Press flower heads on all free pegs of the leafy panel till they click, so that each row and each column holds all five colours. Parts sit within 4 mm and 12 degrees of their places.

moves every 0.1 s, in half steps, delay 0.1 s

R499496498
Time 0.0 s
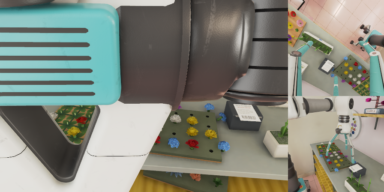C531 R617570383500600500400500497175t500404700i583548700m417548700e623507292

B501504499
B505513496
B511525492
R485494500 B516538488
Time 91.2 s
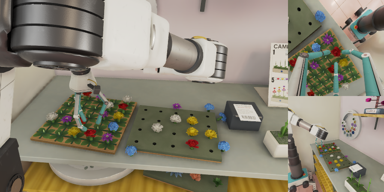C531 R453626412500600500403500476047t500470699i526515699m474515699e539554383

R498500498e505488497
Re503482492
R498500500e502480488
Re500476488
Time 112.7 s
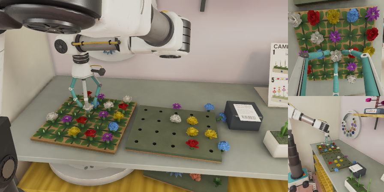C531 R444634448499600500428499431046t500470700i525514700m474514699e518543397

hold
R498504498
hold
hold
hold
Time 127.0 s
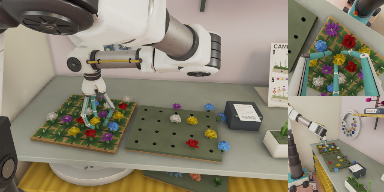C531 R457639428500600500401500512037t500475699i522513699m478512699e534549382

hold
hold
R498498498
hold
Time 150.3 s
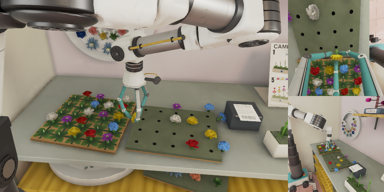C531 R494631429500600500430500429025t500480699i516509699m484509699e555525370

R509504495507498530500
R517508493512498540500
R521510493513498543500
R524516492513498543500
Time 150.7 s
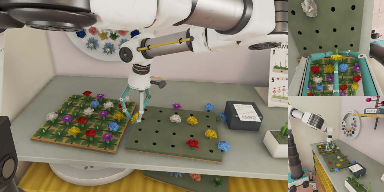C531 R494632429482598504431491428025t500480699i516509699m484509699e561524359

R523518494513498543500
R519522493513498545500
R517526493513498545500t500501500i498499499m503498499
R515522494513498543500
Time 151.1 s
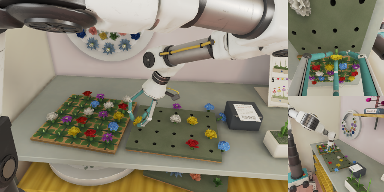C531 R496635428460591510436480426025t500480699i516509699m484509699e564523351

R511516496514498541500
R507510497511498542500
R503506496512498540500i498500500
R498502500509500530500
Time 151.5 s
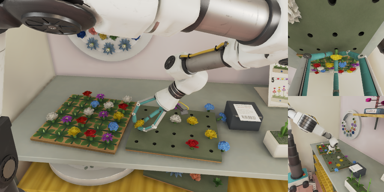C531 R498638428437576516443469424025t500480699i515508699m484509699e565526347

R496498499506500515500
hold
Rm502498499
hold
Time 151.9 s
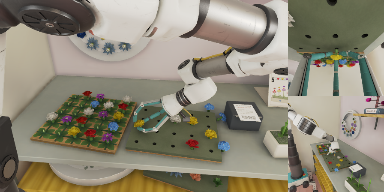C531 R498638428428567519447465422025t500480699i515508699m484509699e564529346

hold
hold
R496500497
R496502497
R496504497
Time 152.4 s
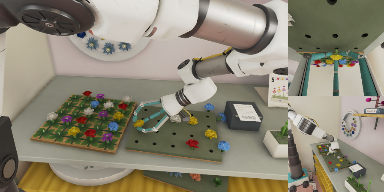C531 R497638428428567519448465422025t500480699i515509699m484509699e564530346

R494502499e499498508
R492500499
R492500501
hold
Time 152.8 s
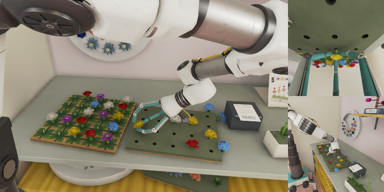C531 R497639428428567519447465422025t500480699i515509699m484509699e564529347

R494500499
R498502498501500506500
R503504496504500515500
R507506495507500521500e488546488
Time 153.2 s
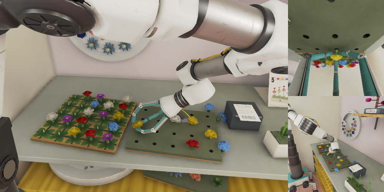C531 R496640428427566519448465422024t500480699i515508699m484509699e564530348

R511506496508500524500t500501500m503499500
R507506495505500519500e486546486
R505502497t500501500
hold
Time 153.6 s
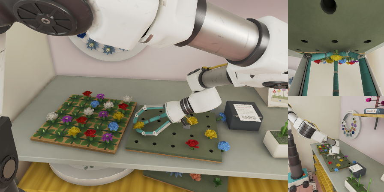C531 R497641428419555521453461421023t500482699i514508699m483509700e562538345

hold
hold
Rm503498499
Rm501499500
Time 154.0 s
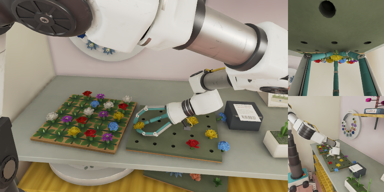C531 R498641428418554521453461421023t500482699i514508699m484510700e561539345

Rt500499500i501500500m499500500
Rt500498500i501501500m499501500
Ri502501500m499501500
Ri501501500
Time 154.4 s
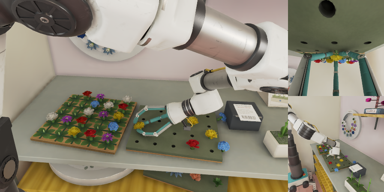C531 R498641428418554521453461421025t500481699i515509699m482510700e561539345

Rt500501500
Rt500501500
hold
hold
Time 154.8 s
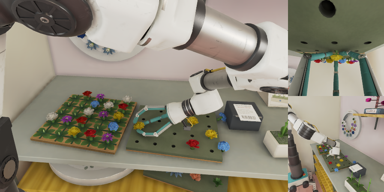C531 R498641428419554521453461421027t500480699i516509699m482511700e562539345

hold
Rt500498500i502501500m498501500
Re497510493
Ri501501500
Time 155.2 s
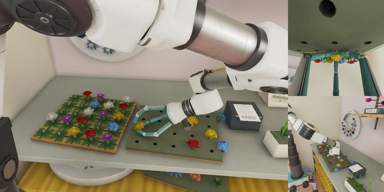C531 R498641428419554521453461421029t500479699i517510699m481511700e561539345

Rt500499500i502501500
Rt500496500i504503500m497501499
hold
R496494497t500495501i505503501m496502500e497508491
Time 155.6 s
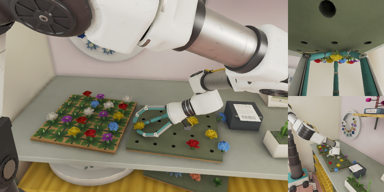C531 R498641428419554521453461421033t500477699i519511699m479512700e561539344

R498492498t500496500i504502500e498510489
R498492498t500494500i505503500m496503500e498510489
R498492500t500496500e497512491
Rt500496500i504502500m496503500
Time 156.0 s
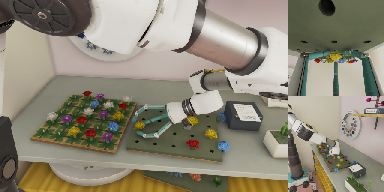C531 R498640428419554521453461421045t500471699i525515699m475514699e561540343

R496492499t500497500i503501500m497502500
Rt500495500i505502500m495503500e497510491
R498492498
Rt500495500i504503500m496502500
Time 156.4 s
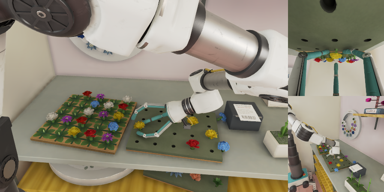C531 R498639428419554521453461421056t500466699i530517699m471517699e561541341

R498492498i503502500m497502500e497510491
Rt500495500i504503500m496502500
R496492497i504502500m496502500
hold
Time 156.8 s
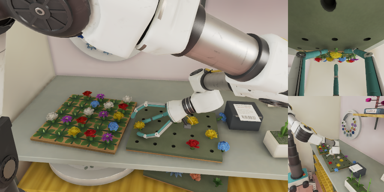C531 R498639428419554521453461421066t500460699i534520699m466520699e561543340

hold
hold
R498492500499496484500
R496486501495494467500
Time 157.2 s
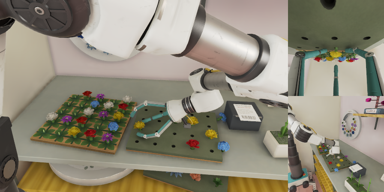C531 R498638428419554521453461421071t500458699i537521699m464521699e561542339

R491478503495492457500
R490476500493492454500
R490472500493490454500
R492470501493490454500
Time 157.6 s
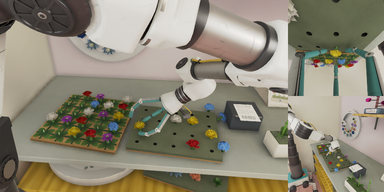C531 R498637428432571515449469420072t500458699i537521699m463521699e564535340

R492470501495490455500
R492470501495492455500
R489470502495492455500
R491472503493492454500
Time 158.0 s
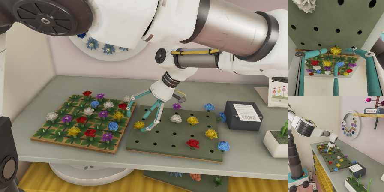C531 R498633427453588509447480417072t500458699i537521699m463521699e564532343

R490476500493490454500
R492480501493490454500
R490484500493490454500
R490488500495492457500
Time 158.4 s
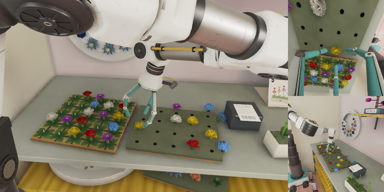C531 R498630427479598503448491415072t500458699i537521699m463521699e561534351

R492492501497494469500
R494496499499498484500
hold
hold
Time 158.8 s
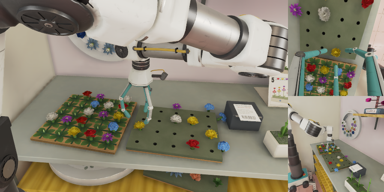C531 R499629427500600500450500413072t500458699i537521699m463521699e557538359

hold
hold
hold
R498506500500484500500t500505500i496498500m504498500e502494502
R496518499500468500500
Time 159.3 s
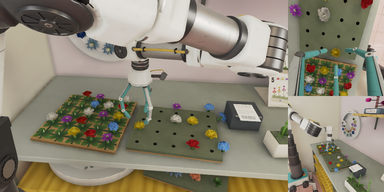C531 R499629427500600500451500413071t500458699i537521699m463521699e557538359

R494534501500456500500t500505500i496498500m504498500
R492548499500454500500t500504500i496498500m504498500
R494554499500454500500t500501500i498499500m502499500
R496550499500454500500t500501500i498499500m502499500
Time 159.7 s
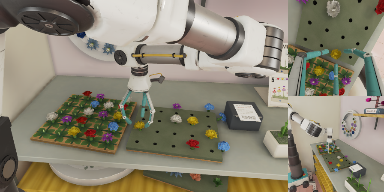C531 R498636428500600499474499403059t500465699i532518699m469518699e556539360

R498536500502454500500t500501500i499499500m501499500
R496524497502456500500
R499512496502470500500t500502500i498499500m501499500
Rt500505500i496498500m504498500
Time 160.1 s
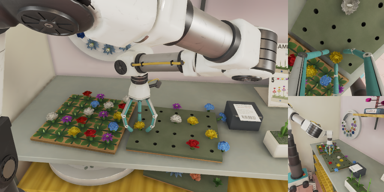C531 R498643428500600500502500400057t500466699i530517699m470518699e554541361

R501498496500496500500i496498500m504498500
R501496496t500505500i496498500m504498500
Rt500504500i496498500m504498500
R500496498i496498500m504498500
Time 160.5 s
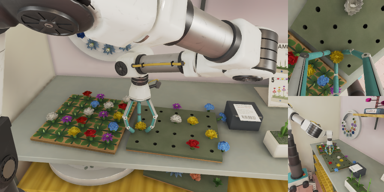C531 R498643427500600500506500400046t500472699i526515699m474515699e554541361

R500496498i498499500m502499500
R502496498i499499500m501499500
R503496496t500501500i499499500m501499500
hold
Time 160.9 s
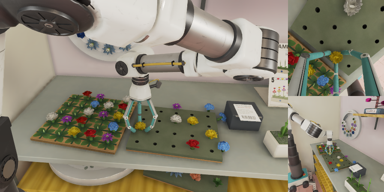C531 R499643427500600500506500400040t500474699i523513699m477514699e554541361

hold
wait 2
Rt500498500i501501500m499501500
R496498499t500497500i503502500m497502500
Rt500497500
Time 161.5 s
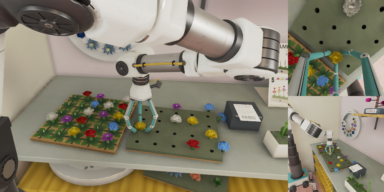C531 R499643427500600500506500400040t500473699i523513699m477513699e555540361

Rt500498500i502501500m498501500
hold
Rt500497500i502501500m498501500
hold
Ri502501500
